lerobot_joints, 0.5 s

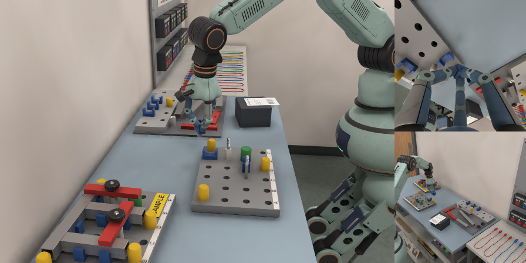R joints -32 40 72 -14 62 103, 524 287 970, 7 -12 -99, 42 -90 14, 5, tips 0 -16 146, 6 4 146, -7 4 146. Torso joints 277. Base. Camera 425 1221 1370, 11 -91 -41, -99 -12 0
{"j1.pos": -31.8, "j2.pos": 40.0, "j3.pos": 72.0, "j4.pos": -13.9, "j5.pos": 62.4, "j6.pos": 102.9, "grip.pos": 3, "thumb_x.pos": 0.0, "thumb_y.pos": -16.5, "thumb_z.pos": 146.1, "index_x.pos": 5.6, "index_y.pos": 3.8, "index_z.pos": 146.1, "middle_x.pos": -6.7, "middle_y.pos": 3.9, "middle_z.pos": 146.2, "t1.pos": 276.6, "forward.pos": 0.0, "left.pos": 0.0, "turn_left.pos": 0.0}

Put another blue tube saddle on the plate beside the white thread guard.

{"j1.pos": -39.8, "j2.pos": 42.4, "j3.pos": 72.5, "j4.pos": -13.9, "j5.pos": 65.2, "j6.pos": 131.3, "grip.pos": 0, "thumb_x.pos": 0.0, "thumb_y.pos": -10.7, "thumb_z.pos": 143.6, "index_x.pos": -2.0, "index_y.pos": -1.0, "index_z.pos": 141.4, "middle_x.pos": 0.3, "middle_y.pos": -0.2, "middle_z.pos": 141.9, "t1.pos": 276.5, "forward.pos": 0.0, "left.pos": -0.1, "turn_left.pos": 0.0}
